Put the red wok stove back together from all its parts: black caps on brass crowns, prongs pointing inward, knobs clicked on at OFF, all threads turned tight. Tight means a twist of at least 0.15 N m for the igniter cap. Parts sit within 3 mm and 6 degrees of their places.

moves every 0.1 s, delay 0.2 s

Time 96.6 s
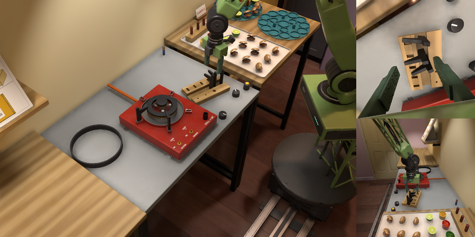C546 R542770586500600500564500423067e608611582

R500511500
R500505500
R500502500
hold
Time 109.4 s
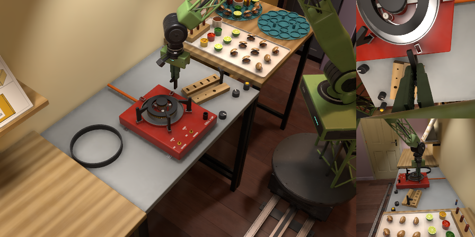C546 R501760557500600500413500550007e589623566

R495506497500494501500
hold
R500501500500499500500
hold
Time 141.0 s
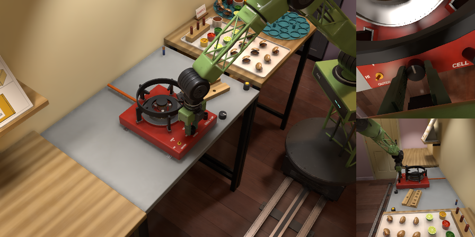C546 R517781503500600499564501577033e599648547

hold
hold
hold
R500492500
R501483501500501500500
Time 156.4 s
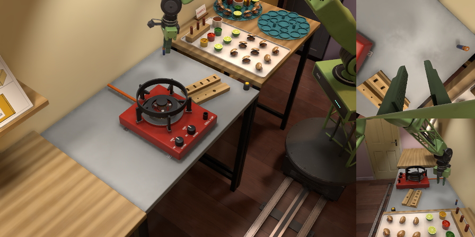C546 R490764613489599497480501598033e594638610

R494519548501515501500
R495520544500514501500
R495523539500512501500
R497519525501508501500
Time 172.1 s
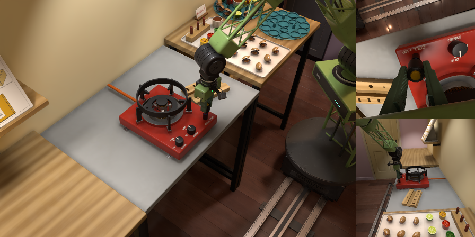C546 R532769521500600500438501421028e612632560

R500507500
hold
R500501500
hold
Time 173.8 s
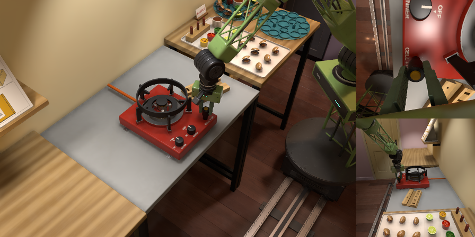C546 R532774521500600500408500540028e609634559

R499501500500540500500
R499501500500539500500
R499501500500539500500
R499501500500539500500
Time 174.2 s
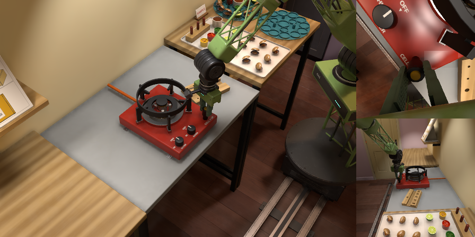C546 R531774521500600500448500585028e609634559

R499501500500540500500
R499501500500540500500
R499501500500539500500
R499501500500539500500
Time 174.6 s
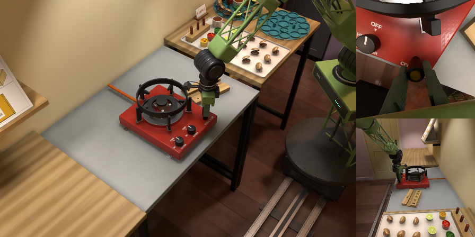C546 R531774521500600500505500600028e609634559

R499501501500540500500
R499501501500540500500
R499501500500539500500
R499501500500539500500
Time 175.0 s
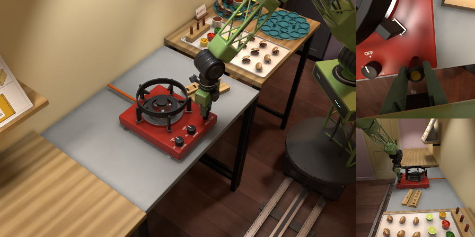C546 R531774521500600500561500579028e609634559

R499501500500539500500
R499501501500540500500
R500501501500540500500
R500501501500539500500
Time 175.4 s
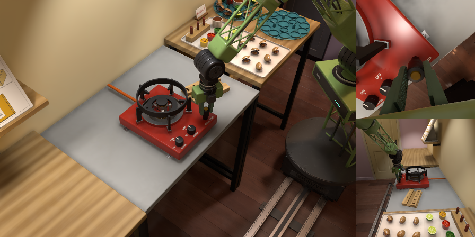C546 R532774521500600500595500530028e609634559

R500501501500539500500
R500501501500539500500
R500501500500539500500
R500501500500540500500
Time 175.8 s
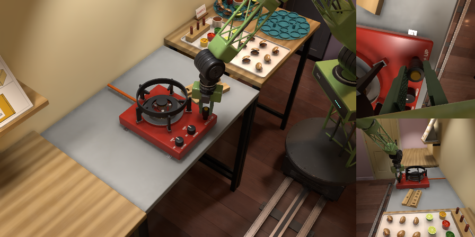C546 R532774521500600500597500478028e610634559

R500501501500529500500
R500501501500512500500
hold
hold
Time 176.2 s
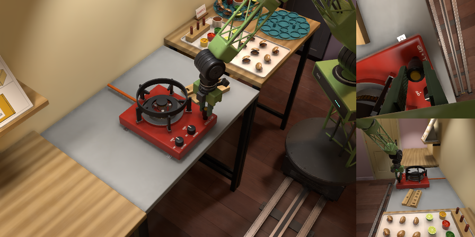C546 R532774521500600500566500425028e610634559

R500501501500500500510
hold
R500500500
hold
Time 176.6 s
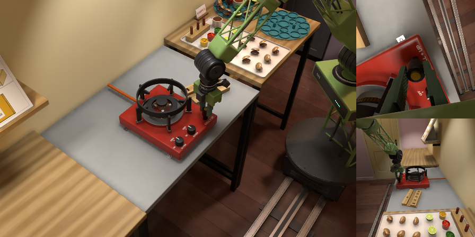C546 R532774521500600500564500423031e610634559

R500500500500496500500
R500500500500481500500
R500500500500467500500
R500500500500461500500
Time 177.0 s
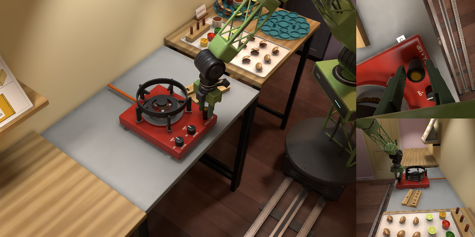C546 R532774522500600500566500425039e610634559

R500500500500460500500
R500500500500461500500
R500500500500461500500
R500500500500460500500
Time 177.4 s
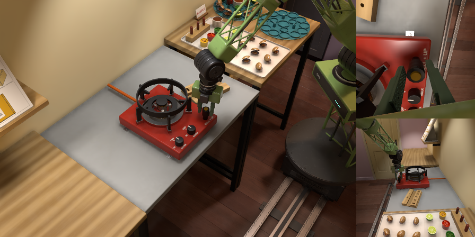C546 R532774522500600500596500471039e610634559

R500500500500460500500
R500500500500461500500
R500500500500461500500
R500500500500461500500
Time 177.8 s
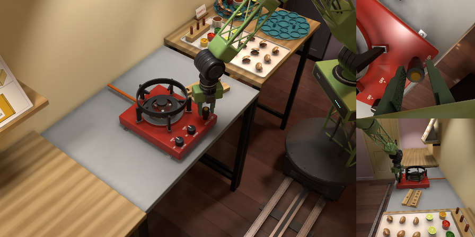C546 R532774522500600500595500532039e609634559

R500500500500461500500
R500500500500460500500
R500500500500460500500
R500500500500461500500
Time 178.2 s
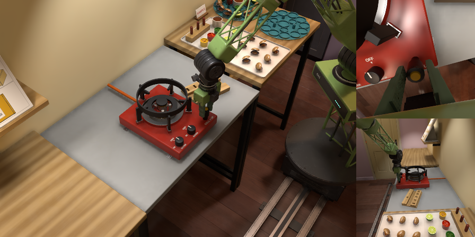C546 R531774522500600500560500580039e609634559

R500500500500461500500
R500500500500460500500
R500500500500460500500
R500500500500461500500
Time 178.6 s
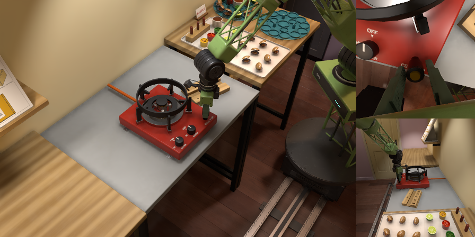C546 R531774522500600500503500600039e609634559

R500500500500461500500
R500500500500461500500
R500500500500461500500
R500500500500460500500
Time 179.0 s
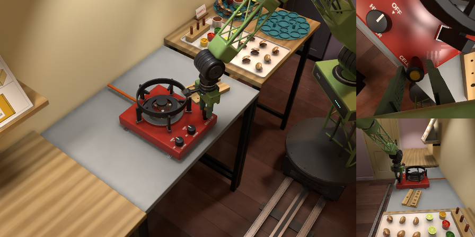C546 R531774522500600500445500584039e609634559

R500500500500460500500
R500500500500461500500
R500500500500461500500
R500500500500460500500
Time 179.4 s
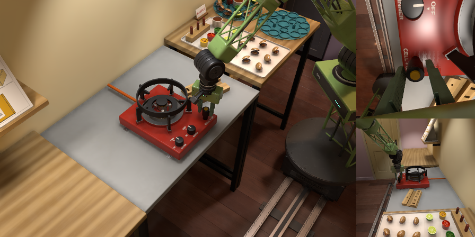C546 R531774522500600500407500537039e609634559

R499500500500460500500
R499500500500461500500
R500500500500461500500
R500500500500461500500
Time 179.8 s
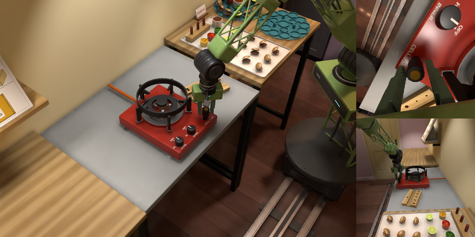C546 R531774521500600500403500476039e609634559

R500500500500461500500
R500500500500460500500
R500500500500460500500
R500500500500461500500
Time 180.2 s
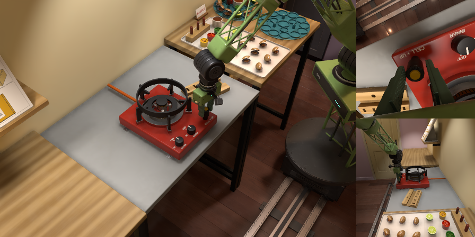C546 R531774522500600500433500425039e609634559

R500500500500461500500
R500500500500461500500
R500500500500467500500
R500500500500482500500
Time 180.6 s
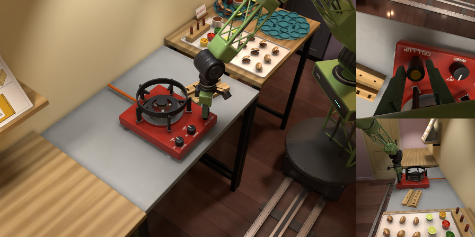C546 R531774522500600500488500401039e609634559

hold
hold
R500500500500500500484
hold
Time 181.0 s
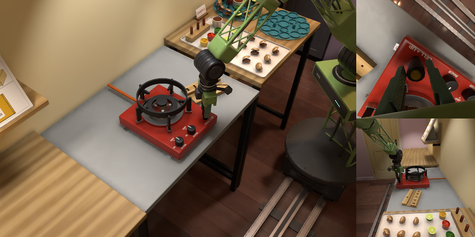C546 R531774521500600500520500402039e609634559

hold
hold
hold
R500500500500500500493
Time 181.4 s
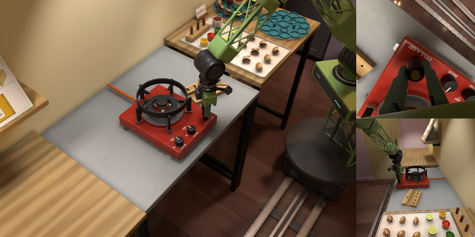C546 R531774521500600500520500402029e609634559

R500500500500500500504
hold
hold
hold
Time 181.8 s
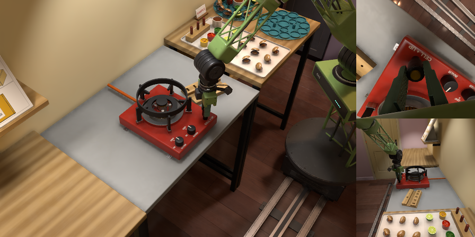C546 R531774521500600500520500402028e609634559

hold
R500500500500517500500
R500500500500534500500
R500500500500540500500
R500500500500540500500
R500500500500539500500
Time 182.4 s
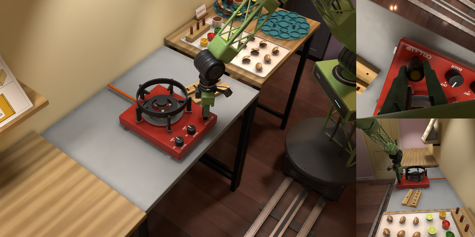C546 R531774521500600500494500400028e609634559

R500500500500539500500
R500500500500540500500
R500500500500540500500
R500500500500539500500
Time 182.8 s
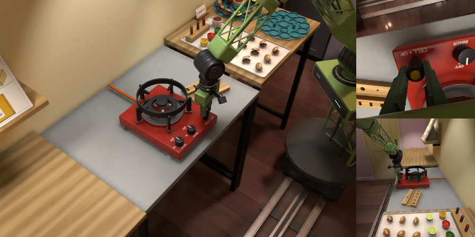C546 R531774522500600500444500417028e609634559

R500500499500539500500
R499500499500540501500
R499500499500540501500
R499500499500539500500
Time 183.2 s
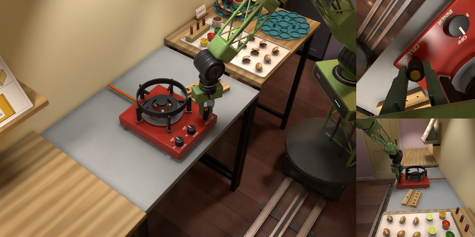C546 R531774522500600500404501472028e609634559

R499500499500539500500
R499500500500540501500
R499500499500540500500
R499500499500539500500
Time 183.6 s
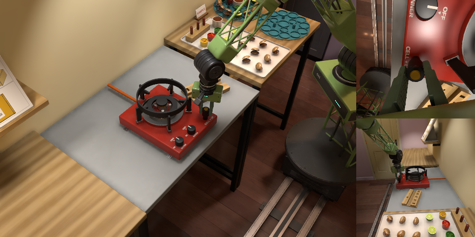C546 R532774522500600500405500532028e609634559

R499500499500539501500
R498500500500540500500
R498500500500540500500
R498500500500539501500
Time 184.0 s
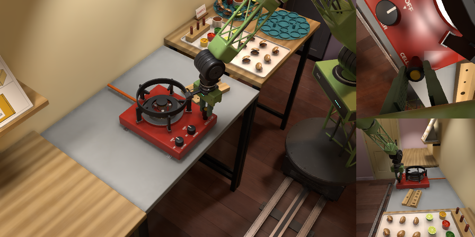C546 R532774521500600500441500580028e609634559

R498500500500539501500
R498500500500540500500
R498500500500540500500
R498500500501539501500
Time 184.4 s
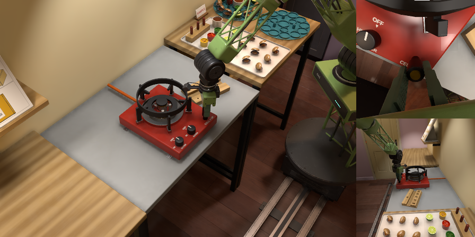C546 R532774521500600500498500600028e609634559

R498500500501539500500
R498500501500540500500
R498500501500540500500
R499500501500539500500
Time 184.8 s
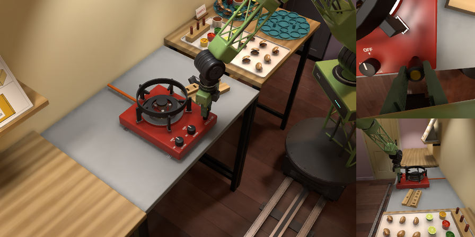C546 R532774521500600500549500587028e609634559

R499500501500539500500
R499500501500540500500
R499500501500540500500
R499500501501539500500
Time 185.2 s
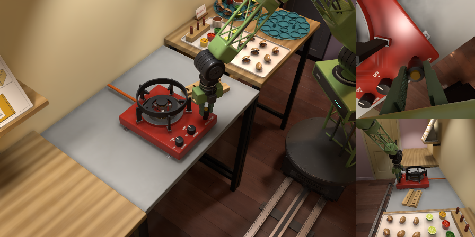C546 R532774521500600500593500536028e609634559

R499501501501539500500
R499501501500539500500
R499501501500540500500
R499501501500540500500
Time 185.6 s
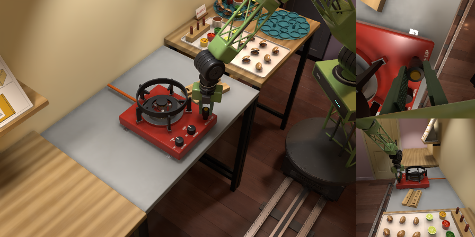C546 R531774521500600500597500476028e609634559

R500501501500534500500
R500501501500519500500
hold
hold
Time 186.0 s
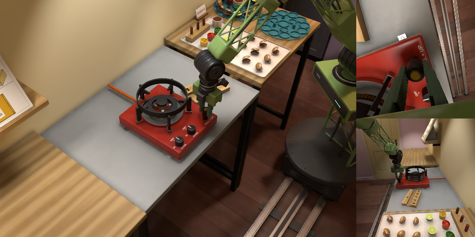C546 R531774521500600500568500427028e609634559

R500501501500500500510
hold
hold
hold
hold
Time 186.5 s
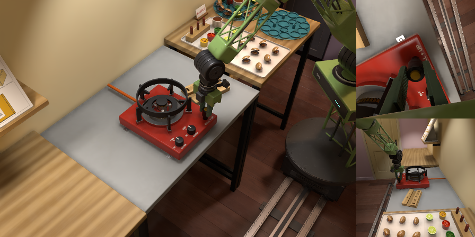C546 R531774521500600500564500423028e609634559

hold
R500500500500499500500
R500500500500487500500
R500500500500471500500
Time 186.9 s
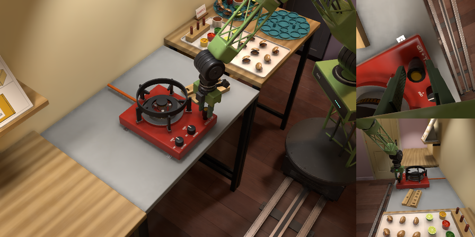C546 R531775522500600500564500423039e609634559

R500500500500463500500
R500500500500461500500
R500500500500460500500
R500500500500460500500
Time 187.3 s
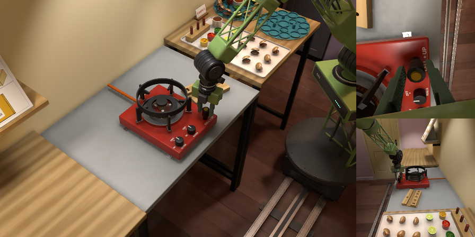C546 R531775521500600500591500458039e609634559

R500500500500461500500
R500500500500461500500
R500500500500461500500
R500500500500460500500
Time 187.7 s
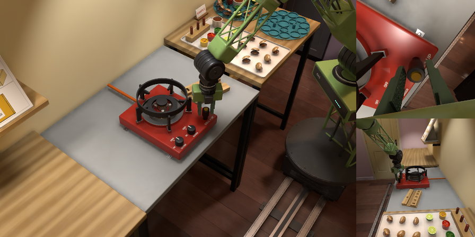C546 R531775521500600500599500510039e609634559

R500500500500460500500
R500500500500461500500
R500500500500461500500
R500500500500461500500
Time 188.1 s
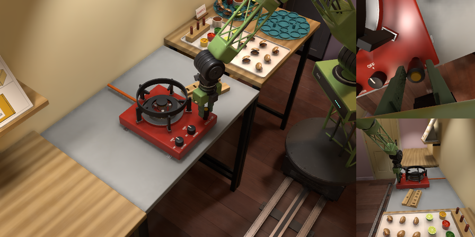C546 R531775521500600500570500571039e609634559

R500500500500460500500
R500500500500460500500
R500500500500461500500
R500500500500461500500
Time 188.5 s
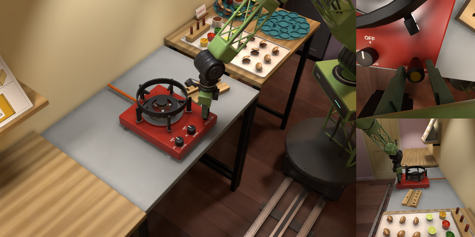C546 R531775521500600500516500599039e609634559

R500499500500460500500
R500499500500460500500
R500500500500461500500
R500501500500461500500
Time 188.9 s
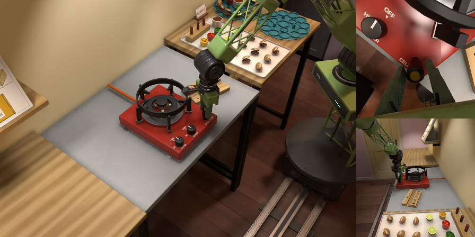C546 R531774521500600500457500590039e609634559

R500500500500461500500
R500500500500461500500
R500500500500460500500
R500500500500460500500
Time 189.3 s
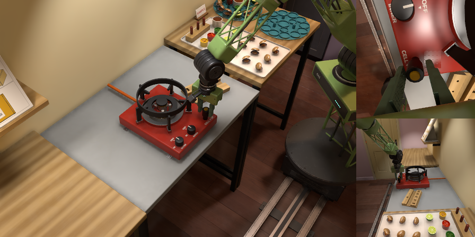C546 R531774521500600500413500550039e609634559

R500500500500461500500
R500500500500461500500
R500500500500460500500
R500500500500460500500
